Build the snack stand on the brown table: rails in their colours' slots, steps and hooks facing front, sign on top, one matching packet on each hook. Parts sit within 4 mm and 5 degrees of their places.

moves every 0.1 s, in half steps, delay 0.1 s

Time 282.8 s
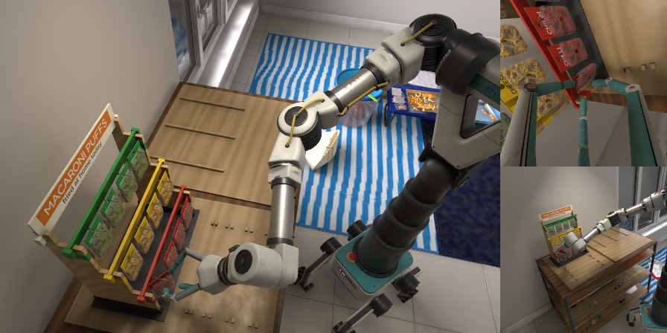C552 R459717326433573513524538411040t500473699i523513699m477513700e537653403

R490508503492506502500
R488502508
R487500511
R486498509
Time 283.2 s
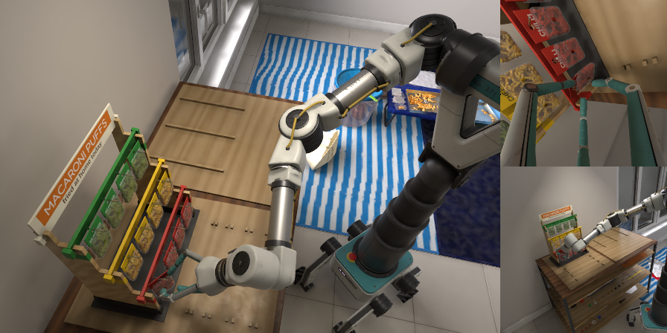C552 R457719326433573513520534408040t500473699i523513699m477513700e538654403

R488498508
R489498506
R492498507
R494496506
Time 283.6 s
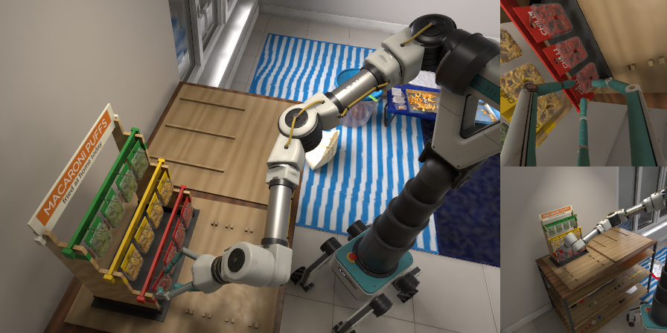C552 R455719328432573512520534408040t500473699i523513699m477513700e537654403

R496496506
R497496503
hold
hold
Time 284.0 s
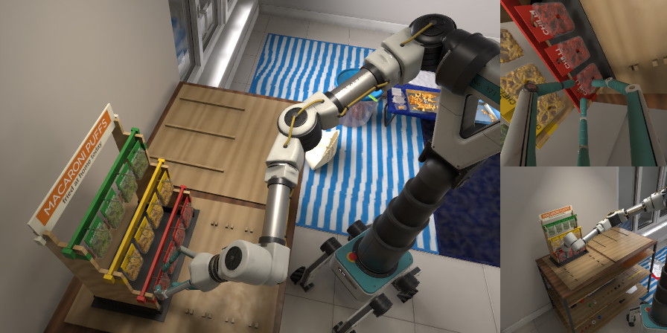C552 R454719328432573512520534408040t500473699i523513699m477513700e537654404

R506496500
R514492498
R522488497
R526486496
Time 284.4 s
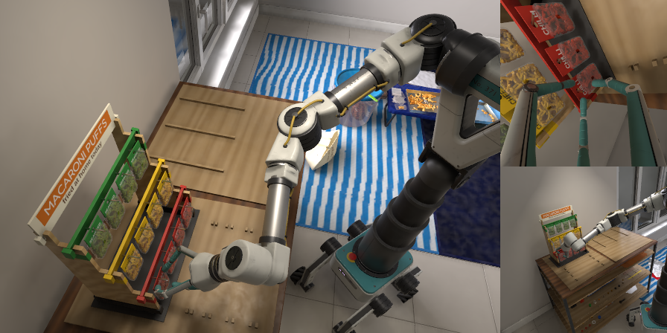C552 R454719328432573512520534408040t500473699i523513699m477513700e537654404

R526486496
hold
R512492498
hold
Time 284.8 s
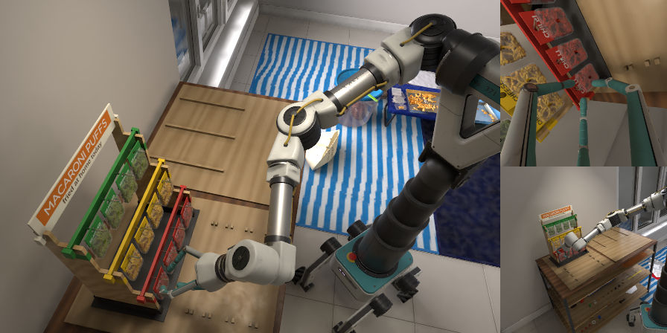C552 R457717328432573512520534408040t500473699i523513699m477513700e537654405

hold
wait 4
R516494497t500494500i505503500m495503499
R532492494t500489500i510506500m490506499
R558486490t500484500i514508500m486508500e497500503
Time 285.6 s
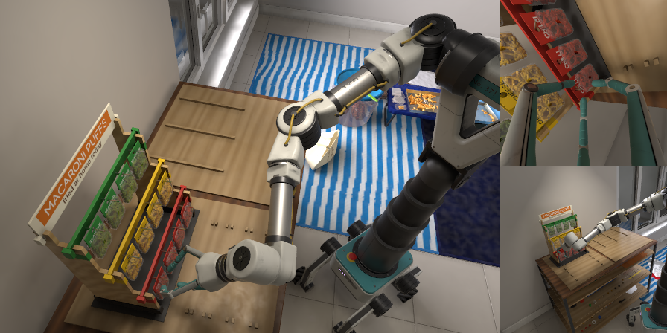C552 R458717328432573512520534408042t500472699i524513699m476513700e536654405

R577482486
R599478481i506504500
R613478478
R625478477m499501500
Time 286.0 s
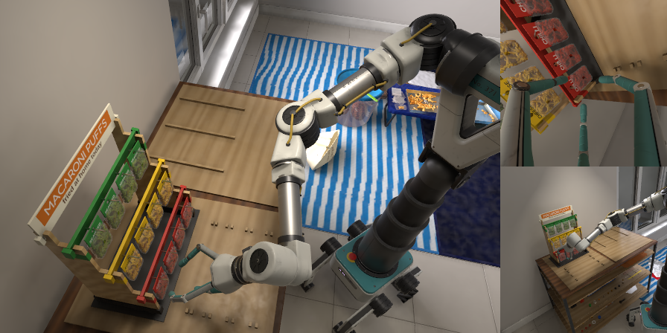C552 R468715326432573512520534408073t500456699i537521699m463521700e536655406

R625476477
R605480481
R579484485
R548490491
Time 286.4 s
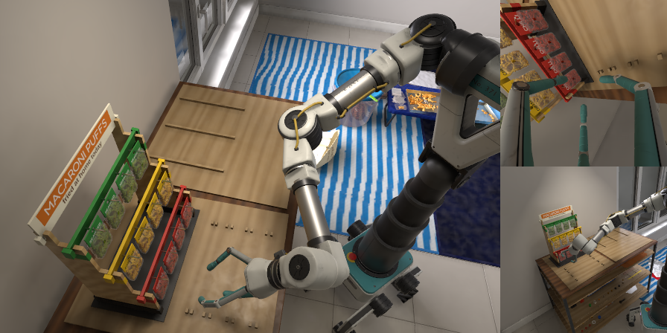C552 R486712322432573512520534408074t500456699i538522699m462522700e538658405

hold
R510496499
hold
hold
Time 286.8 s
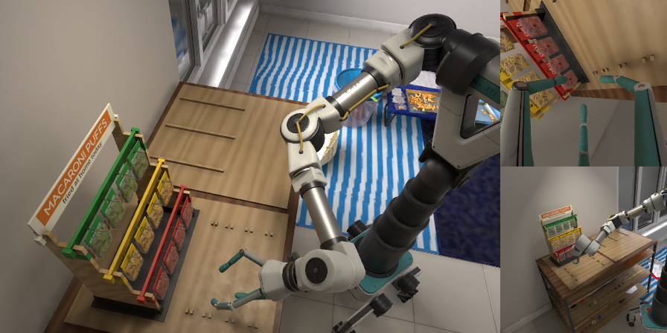C552 R492711321432573512520534408074t500456699i538522699m462522700e539659404

hold
hold
hold
hold
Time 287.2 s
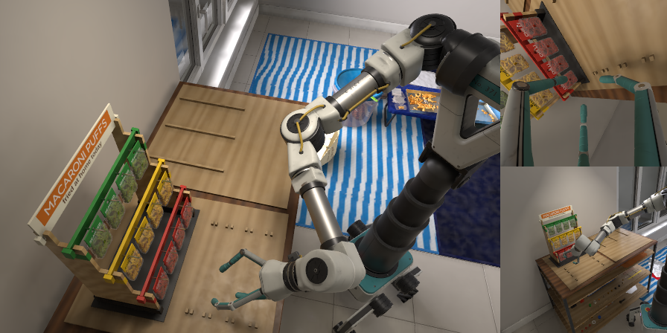C552 R492711321432573512520534408074t500456699i538522699m462522700e539659404

hold
hold
hold
hold
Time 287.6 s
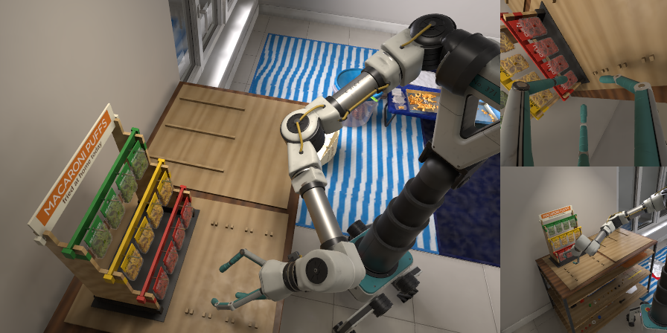C552 R492711321432573512520534408074t500456699i538522699m462522700e539659404

done
